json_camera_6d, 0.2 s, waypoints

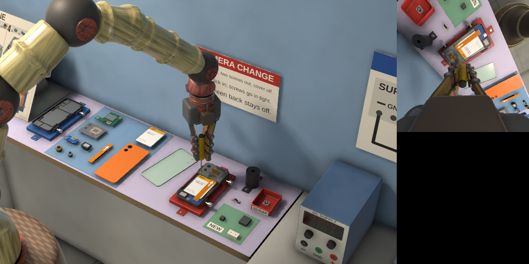R 8 56 1814, 0 79 62, -92 24 -31, 15. Camera 1280, 0 -78 -62
{"arm": {"position": [0.008, 0.056, 1.814], "rotation": [0.397, 0.567, -0.722, -0.918, 0.242, -0.315], "gripper": 0.015}}

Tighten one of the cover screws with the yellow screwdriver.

{"arm": {"position": [0.008, 0.058, 1.816], "rotation": [0.163, 0.618, -0.769, -0.987, 0.100, -0.129], "gripper": 0.000}}
